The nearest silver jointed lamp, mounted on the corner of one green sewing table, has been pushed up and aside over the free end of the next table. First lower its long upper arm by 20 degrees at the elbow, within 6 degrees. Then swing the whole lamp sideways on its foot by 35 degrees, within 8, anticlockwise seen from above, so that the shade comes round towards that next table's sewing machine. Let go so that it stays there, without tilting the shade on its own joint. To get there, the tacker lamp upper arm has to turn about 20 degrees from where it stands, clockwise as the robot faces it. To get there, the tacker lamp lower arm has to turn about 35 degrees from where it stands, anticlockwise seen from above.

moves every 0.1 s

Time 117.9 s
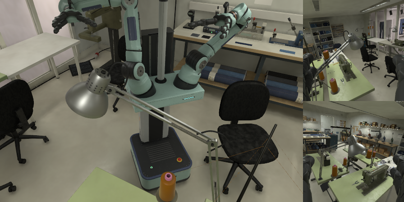C539 R408590506539507408408495460152t500408677i515590678m485590678e468581584 L567590498424507436436506577152t500592677i515409678m485409678e655619617

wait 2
R501501499
R502502497501498500500
R503504495503497499500
R504506493504496499500e493502503
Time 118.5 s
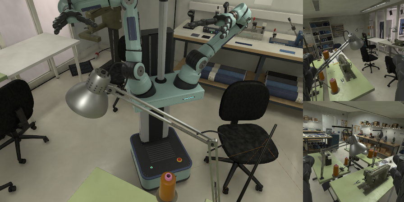C539 R408591505541508409409496458152t500408677i515590678m485590678e467581584 L567590498424507436436506577152t500592677i515409678m485409678e655619617

R505507491504496499500e492503505
R507508490505495500500e490503505
R508510489506494500500e489503504
R509511488507493500500e487503504
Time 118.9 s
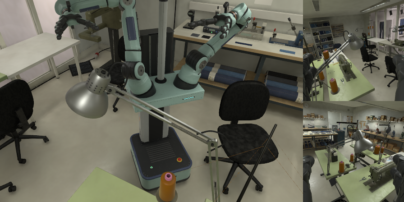C539 R411595501548514413413501452152t500408677i515590678m485590678e463582586 L567590498424507436436506577152t500592677i515409678m485409678e655619617

R510511486507493500500e486503504
R511512486508493500500e485504504
R512513486509492501500e483505504
R513513485509492502500e482505503
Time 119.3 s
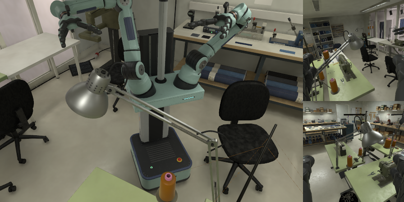C539 R416600496557524421418507443152t500408677i515590678m485590678e457584588 L567590498424507436436506577152t500592677i515409678m485409678e655619617

R513513485508492503500e482505502
R514513485508492503500e481505502
R515512485508492504500e480506502
R514511485508493505500e480506501
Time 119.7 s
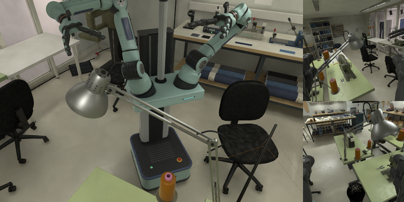C539 R422606489565535432426511434152t500408677i515590678m485590678e448586589 L567590498424507436436506577152t500592677i515409678m485409678e655619617

R514510486508493505500e480506500
R514509486507493505500e480506499
R514508486506494506500e481506498
R513507486505495507500e482506498
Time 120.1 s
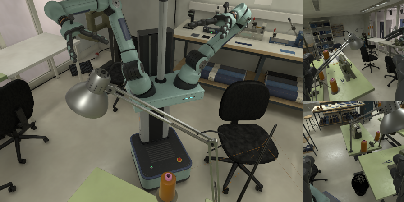C539 R428610483568547443432513428152t500408677i515590678m485590678e440589588 L567590498424507436436506577152t500592677i515409678m485409678e655619617

R513505487504495507500e482506497
R513504488503495507500e482506496
R512503488502496507500e483506496
R512502488502497506500e484506496
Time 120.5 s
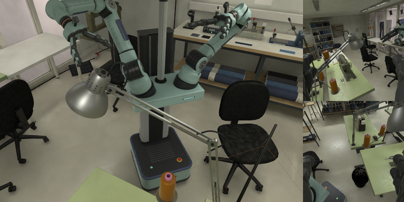C539 R433613478566556451436510424152t500408677i515590678m485590678e432591587 L567590498424507436436506577152t500592677i515409678m485409678e655619617

R511500488501497506500e485505495
R510499489500497506500e486505495
R510499490500498505500e488504496
R509498491499499504500e489504496
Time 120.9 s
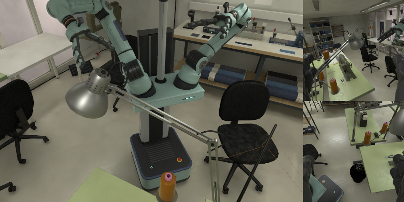C539 R437613473563562454438506422152t500408677i515590678m485590678e426593584 L567590498424507436436506577152t500592677i515409678m485409678e655619617

R508497493499499504500e490504496
R507498494499499504500e492504496
R506498495499499503500e493503497
R505498495499499502500e494502497
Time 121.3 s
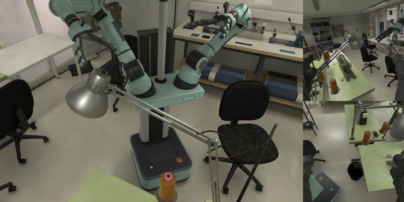C539 R440612471561565455439502421152t500408677i515590678m485590678e423594583 L567590498424507436436506577152t500592677i515409678m485409678e655619617

R503498497e496501498
R502499498e498501499
hold
hold
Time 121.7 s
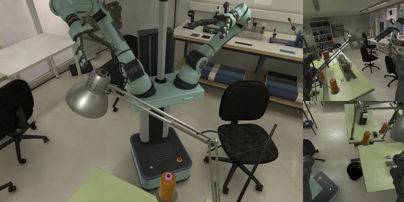C539 R441611470560566455440501420152t500408677i515590678m485590678e421595582 L567590498424507436436506577152t500592677i515409678m485409678e655619617

hold
R504500496499499504500t500502500i500498500m500498500
R510500491497498508500t500506500i500494500m500494500
R518501484496498512500t500509500i500491500m500491500
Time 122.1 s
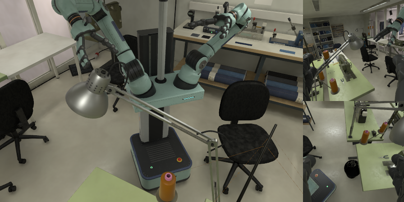C539 R444612467556569454441494419150t500413677i515586679m485586679e422594581 L567590498424507436436506577152t500592677i515409678m485409678e655619617

R524502478495497516500t500510500i500490500m500490500
R527502475494497518500t500510500i500490500m500490500
R528502474494497518500t500508500i500490500m500490500
R529502474493497517500t500506499i500490499m500490499
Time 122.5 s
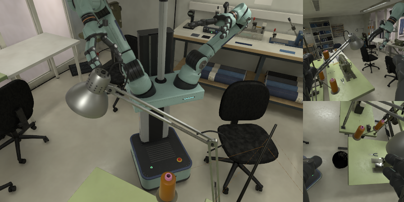C539 R455613456539578451449474418125t500425677i515572679m485572679e427588575 L567590498424507436436506577152t500592677i515409678m485409678e655619617

R531502473493497517500t500506499i500490499m500490499
R532502472494497518500t500506500i500489500m500489500
R533502471494497518500t500507500i500489500m500489500
R533502470493496518500t500508500i500489500m500489500
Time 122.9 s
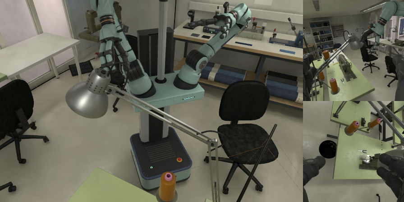C539 R467614444521581446463455419104t500432677i515559678m485559678e433583566 L567590498424507436436506577152t500592677i515409678m485409678e655619617

R533503471493496517500t500509500i500489500m500489500
R533503470493497517500t500509500i500489500m500489500
R533503470493497518500t500509500i500488500m500488500
R533504470494497518500t500509500i500488500m500488500
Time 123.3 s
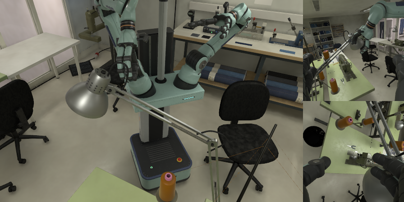C539 R479615433505580440478442421083t500442677i515547678m485547678e439578553 L567590498424507436436506577152t500592677i515409678m485409678e655619617

R533505470494496518500t500509500i500495500m500495500
R531505469494496518500t500509500i500495500m500495500
R530505469493497518500t500510500
R530505469493497517500t500505500i500499500m500499500
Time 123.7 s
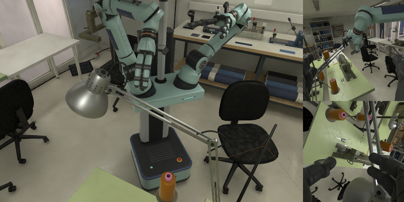C539 R493617418485573433501433426062t500455677i515540678m485540678e444577533 L567590498424507436436506577152t500592677i515409678m485409678e655619617

R529505470493496517500t500505499i500494499m500494499
R527507470493496517500t500501500i500499500m500499500
R526507470494497516500t500504500
R523506473496498510500t500506500i500497500m500497500
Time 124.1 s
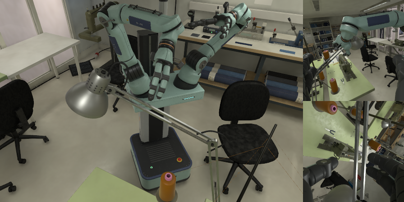C539 R503619406474564427519430431058t500457676i515538678m485538678e451580512 L567590498424507436436506577152t500592677i515409678m485409678e655619617

R517506478t500501500i500501500m500501500
R508503488499500501500t500501500
Rt500499500
hold
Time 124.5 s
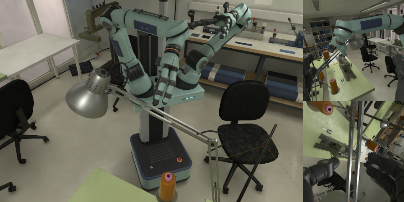C539 R507621400472562426522429433056t500460676i515538678m485538678e455582504 L567590498424507436436506577152t500592677i515409678m485409678e655619617

hold
R500500500
R498503496t500503500i500497500m500497500
R496509490t500505500i500495500m500495500
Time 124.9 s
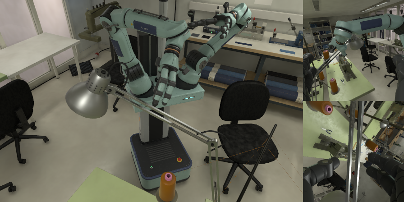C539 R507621399472562426522429433053t500461676i515537678m485537678e455582504 L567590498424507436436506577152t500592677i515409678m485409678e655619617

R494513485
R494513484t500505500i500495500m500495500
R495511486t500507500i500494500m500494500
R497507491t500509500i500491500m500491500
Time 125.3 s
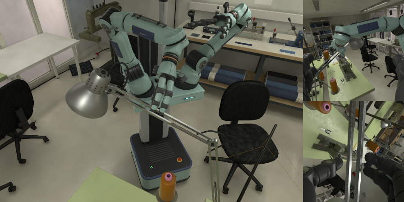C539 R505627393472562426522429433039t500469676i515530678m485530678e455583501 L567590498424507436436506577152t500592677i515409678m485409678e655619617

R498504495t500510500i500489500m500489500
Rt500511500i500489500m500489500
Rt500502500i500499500m500499500
Rt500506497i500496498m500498498
Rt500512494i500490495m500493496
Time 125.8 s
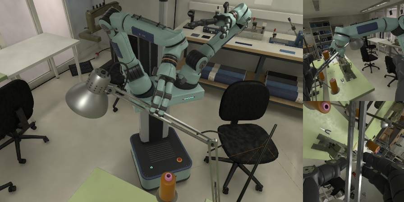C539 R504627392472562426522429433024t500477676i515524678m485522677e455584500 L567590498424507436436506577152t500592677i515409678m485409678e655619617

Rt500516493i500486495m500489496
Rt500513495i500486495
Rt500513496i500484495m500490497
Rm500490497
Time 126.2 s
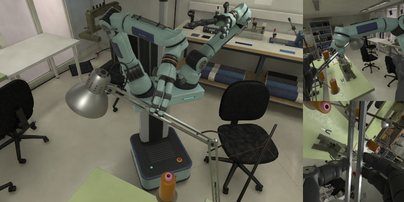C539 R504627392472562427522430432016t500482674i515523678m485519676e455584500 L567590498424507436436506577152t500592677i515409678m485409678e655619617

Rm500490497
R500498501i500484494
hold
hold
R498502501498499498500
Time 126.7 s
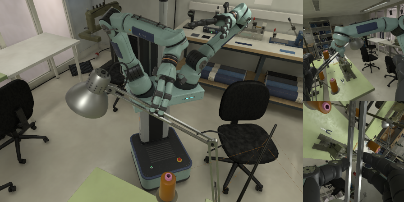C539 R504627392472562427521430432016t500481674i515522678m485518676e455584500 L567590498424507436436506577152t500592677i515409678m485409678e655619617

R496506502498499496500
R493512502498499494500
R491517502497500492500
R491520502497499491500
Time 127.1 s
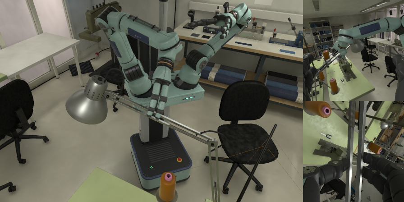C539 R502633393478563425514426434016t500482674i515522678m485519677e452583503 L567590498423507436436506577152t500592677i515409678m485409678e655619617

R491521502497499491500
R492521502497499490500
R492522502497500490500
R493522502497500490500
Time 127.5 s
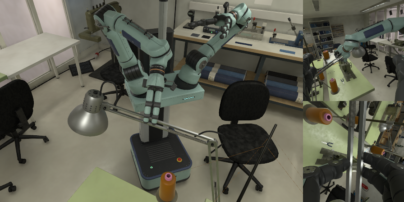C539 R499641394487563423504423436016t500482674i515522678m485519677e447582508 L567590498423507436436506577152t500592677i515409678m485409678e655619617

R494521502497499491500
R495518501497499493500t500510497i500483494m500489496
R496513500497499494500
R496507495498498497500
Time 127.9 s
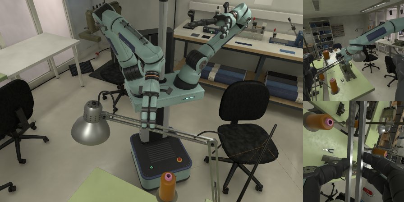C539 R498647394494562422496421438016t500482674i515522678m485518677e445581512 L567590498423507436436506577152t500592677i515409678m485409678e655619617

R495503488499495499500
R493502476499492500500
R492501467499489500500
R493501462498487500500
